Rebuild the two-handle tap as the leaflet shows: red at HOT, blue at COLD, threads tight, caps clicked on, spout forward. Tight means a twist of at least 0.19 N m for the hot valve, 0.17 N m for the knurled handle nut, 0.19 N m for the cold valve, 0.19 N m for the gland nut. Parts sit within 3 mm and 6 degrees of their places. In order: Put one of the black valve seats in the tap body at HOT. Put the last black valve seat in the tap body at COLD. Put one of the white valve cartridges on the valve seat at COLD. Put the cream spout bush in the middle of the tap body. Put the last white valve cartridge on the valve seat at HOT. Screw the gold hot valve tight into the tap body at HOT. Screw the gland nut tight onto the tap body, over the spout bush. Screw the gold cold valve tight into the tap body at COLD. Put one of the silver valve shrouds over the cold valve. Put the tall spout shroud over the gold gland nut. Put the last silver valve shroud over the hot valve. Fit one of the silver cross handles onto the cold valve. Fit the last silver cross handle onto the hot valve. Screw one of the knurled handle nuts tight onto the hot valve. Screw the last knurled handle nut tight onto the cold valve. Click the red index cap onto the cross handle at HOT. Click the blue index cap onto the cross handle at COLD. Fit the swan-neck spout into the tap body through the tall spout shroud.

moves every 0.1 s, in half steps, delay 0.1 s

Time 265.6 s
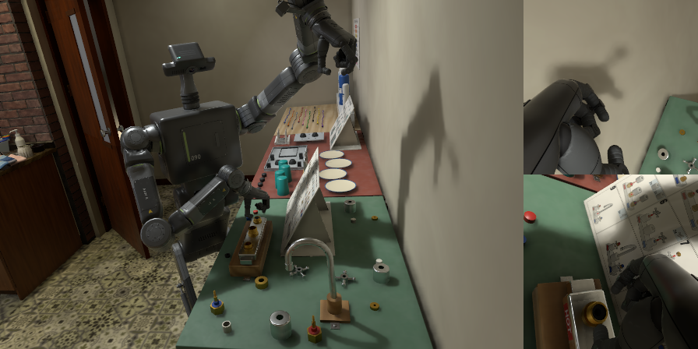C521 R477660555500600500575501566034t518514618i514584622m506543574r490540566l479539560e400640498 L542530479500600500432500573019t517477606i517429608m506457574r490460566l478461560e532528560

Rt498480502
Ri501506499
Rt498497499
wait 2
R493482489t500508501i500496501 L476508511500488500500
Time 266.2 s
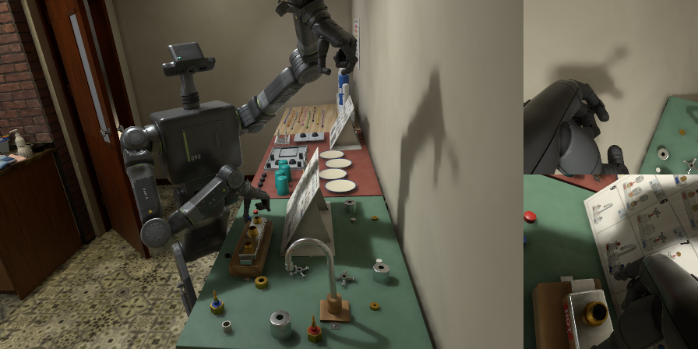C521 R477660555500600500575501566071t515488623i515605624m506543574r490540566l479539560e400640498 L542530479500600500432500573019t517477606i517429608m506457574r490460566l478461560e532528560

R486466473t500514501i500490501 L457524522500476500500
R473464445t500515501i500489501 L438542529500466500500e510492526
R460472419t500512500i500487500 L428558535500458500500e499476533
R453482403t500512500i500487500 L423566538501454498500e493474525
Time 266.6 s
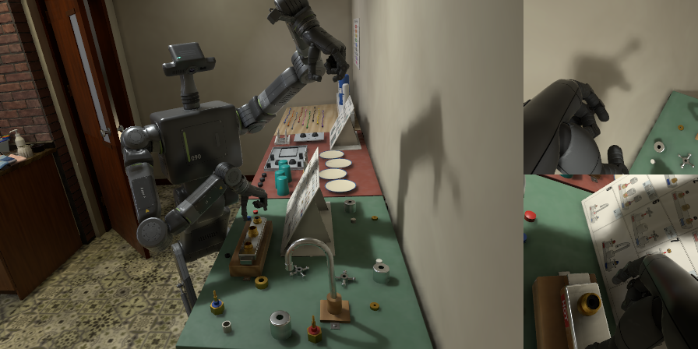C521 R475655549500600500575500566053t515501624i515596625m506543574r490540566l479539560e397637494 L535536483500600500422500562019t517477606i517429608m506457574r490460566l478461560e534528563

R451486398t500514500i500487500 L425568535502456501500e491486505
R454488395t500513500i500487500 L427572536502456501500
R455492399t500501500i500498500 L431574534502458501500
R455492397t500504500i500495500m500500499r500500499l500500499 L431576534502458501500
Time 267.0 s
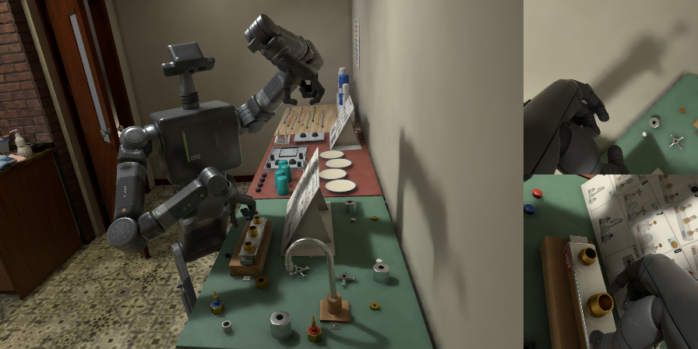C521 R465652528500600500575500566030t515517625i515579625m506543574r490540566l479539560e380630485 L519551491500600499406500534019t517477606i517429608m506457574r490460566l478461560e533525566

R455494399t500501500i500496500m500501500r499500500l500501500 L431574534502458501500e477498471
R454494398t500503500l500500501 L431576534502458501500e469490472
R453496400i500498500m500500501l500500501 L430576536500458500500e467492468
R454498401500498500500t500507499i500494499m500500499r500500499l500500499 L433576535500458500500e469502462
